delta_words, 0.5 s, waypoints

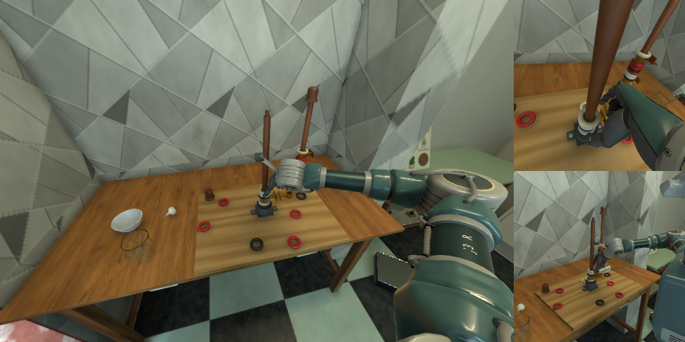R 48 449 508, -38 91 17, 40 -1 92, 45, tips 16 6 124, 15 87 125, 7 44 72, -10 40 63, -22 40 56. Base. Head -25 35. Camera 609, 0 58 81, 100 0 0

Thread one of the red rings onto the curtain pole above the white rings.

R left 39 up 8 near 74 cw 6 tipleft 1 open 1t500500500i500500500m499500503r500500502l500500503 B500500500
